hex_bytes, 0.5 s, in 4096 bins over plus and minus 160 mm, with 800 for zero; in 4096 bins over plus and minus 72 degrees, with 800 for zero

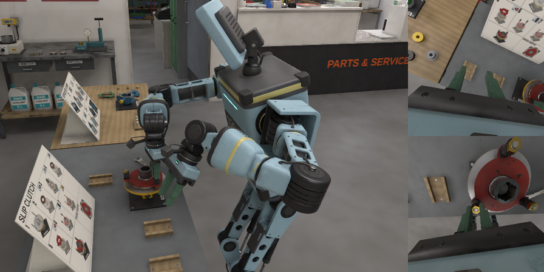R -164 711 1119, 0 100 0, -42 0 91, 16. L -95 601 828, -46 86 -22, -44 0 90, 45. Base. Camera 855, 1 44 90, 100 -2 0

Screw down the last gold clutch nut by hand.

8087F7803802801E66E0C80080080080080080097C800800800
